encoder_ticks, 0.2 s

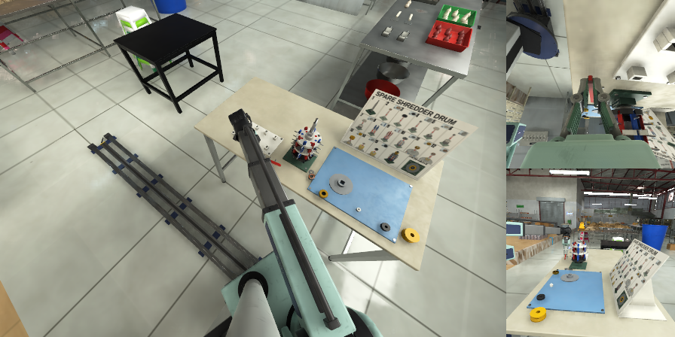R joints -76 86 145 145 -20 -107 132, 279 632 44, 23 -42 -88, 85 53 -3, 7. Torso joints 668. Base. Camera -10 226 783, 26 42 -87, 85 -53 0
1179,3023,145,145,1824,834,3547,7,668,0,0,2048

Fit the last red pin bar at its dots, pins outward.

1228,3084,128,128,1904,842,3568,0,668,0,0,2048
